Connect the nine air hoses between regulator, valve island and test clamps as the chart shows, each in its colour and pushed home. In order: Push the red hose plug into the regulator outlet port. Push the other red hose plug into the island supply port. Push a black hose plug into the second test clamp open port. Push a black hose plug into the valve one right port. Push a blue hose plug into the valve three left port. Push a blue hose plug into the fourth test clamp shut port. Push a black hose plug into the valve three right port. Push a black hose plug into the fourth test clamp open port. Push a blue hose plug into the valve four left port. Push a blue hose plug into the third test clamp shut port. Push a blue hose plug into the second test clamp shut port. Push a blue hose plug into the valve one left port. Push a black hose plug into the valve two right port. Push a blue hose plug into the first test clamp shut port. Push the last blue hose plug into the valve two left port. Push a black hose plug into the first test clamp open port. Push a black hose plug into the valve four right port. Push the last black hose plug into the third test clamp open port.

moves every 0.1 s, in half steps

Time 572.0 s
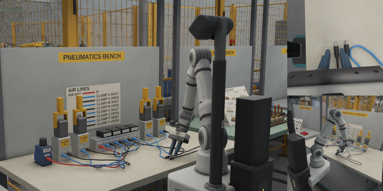C508 R538655728464587465431500572024e569521706

R500528500
R500520500
R501510499
hold
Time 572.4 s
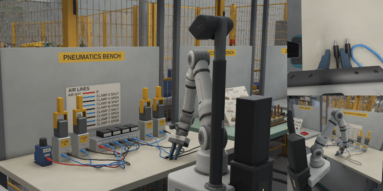C508 R538658728464587466431500572024e568523710

hold
R500504500500500500476
hold
hold
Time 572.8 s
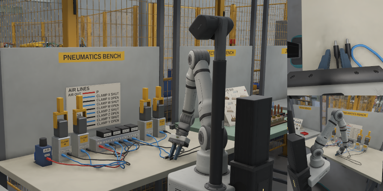C508 R538658728464587466431500572018e568523710

hold
hold
hold
R500494500500502500500
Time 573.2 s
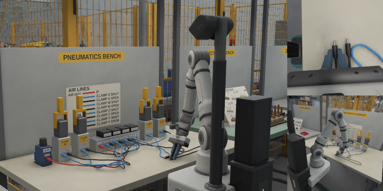C508 R538658728464587465431500572012e568523710

R501474501500506500500
R502446507500512500500
R500420517500518500500
R492424531500526500500
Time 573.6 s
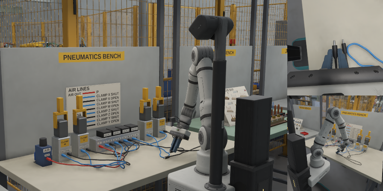C508 R538646730461587470439500579012e571518701

R480450544500534500500
R468476553500538500500
R464492557499538501500
R466498559500538503500
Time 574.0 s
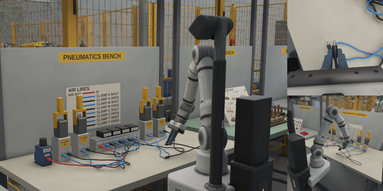C508 R532642741454586480462501592012e572517697

R466500559501538501500
R464500557500538500500
R464500557500538500500
R466500559501540501500
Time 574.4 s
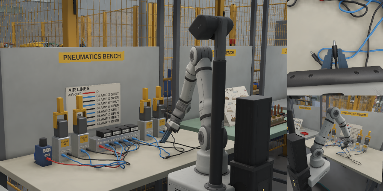C508 R524642753450586494489501599012e570519700

R466498559501540501500
R464498557501538501500
R466498559501538501500
R466498559501538501500
